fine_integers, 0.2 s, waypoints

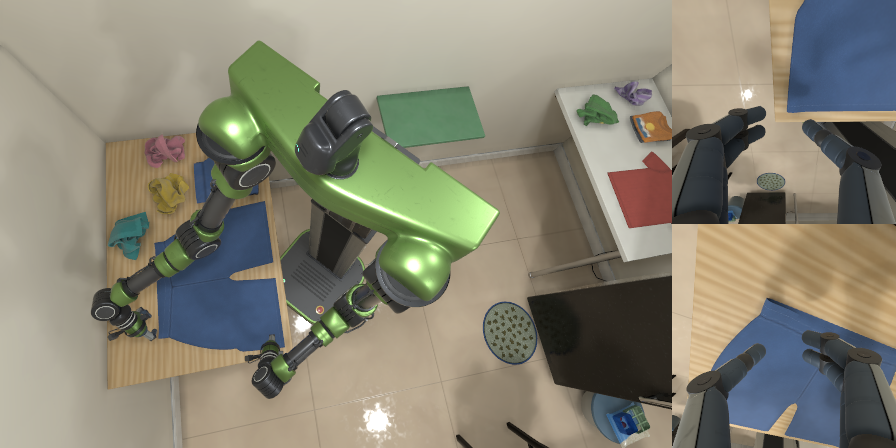R 612 -320 156, -1 0 -100, -27 -96 0, 40, tips 0 -29 146, 12 28 146, -12 28 146. L 421 90 132, 0 0 -100, -75 -67 0, 40, tips 0 29 146, 12 -28 147, -12 -28 147. Base. Camera 294 127 1524, -28 -11 -95, -61 79 9
61248,-31983,15584,31111,-4218,-104,3980,0,-2908,14555,1152,2782,14649,-1151,2782,14649,42138,9010,13203,-28631,12822,4,4006,0,2924,14573,1151,-2792,14652,-1152,-2792,14652,0,0,0

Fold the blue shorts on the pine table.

61835,-31700,15675,30553,-7179,8,4009,0,-2936,14560,1152,2824,14709,-1151,2824,14709,40862,7670,14248,-29008,11941,24,4001,0,2952,14578,1151,-2777,14620,-1152,-2777,14620,17,1,2
